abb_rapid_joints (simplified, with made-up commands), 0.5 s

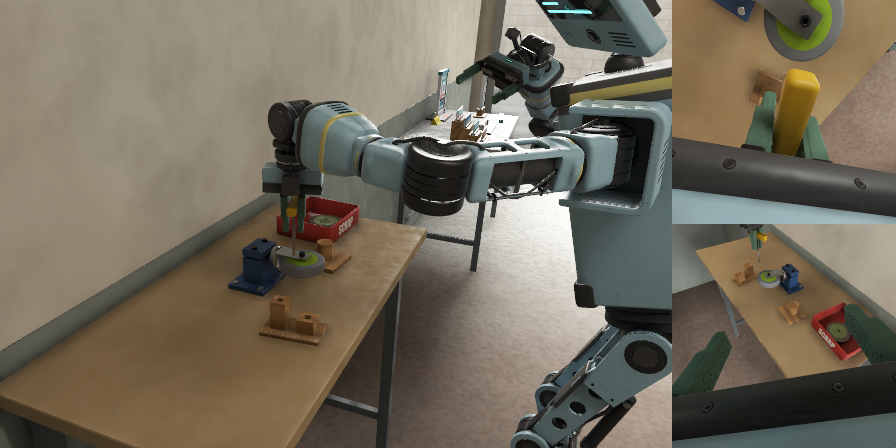R joints 84 39 -32 134 -97 72 3, 384 -55 416, 37 83 -41, 92 -27 28, 110. L joints 103 64 -78 75 -94 98 -47, 515 506 192, 0 0 -100, -85 -53 0, 17. Torso joints 477. Base. Camera -107 1252 593, 53 -76 -38, -81 -58 3
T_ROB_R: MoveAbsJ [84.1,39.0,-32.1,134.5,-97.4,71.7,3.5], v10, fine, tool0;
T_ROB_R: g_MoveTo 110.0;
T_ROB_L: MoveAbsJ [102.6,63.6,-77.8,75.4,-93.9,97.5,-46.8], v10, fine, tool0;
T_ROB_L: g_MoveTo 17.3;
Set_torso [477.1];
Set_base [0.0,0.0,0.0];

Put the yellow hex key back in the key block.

T_ROB_R: MoveAbsJ [84.0,39.1,-32.1,134.5,-97.4,71.7,3.4], v10, fine, tool0;
T_ROB_L: MoveAbsJ [96.8,70.5,-78.0,71.0,-93.7,91.2,-69.4], v200, fine, tool0;
T_ROB_L: g_MoveTo 0.0;
Set_base [0.1,0.1,0.0];
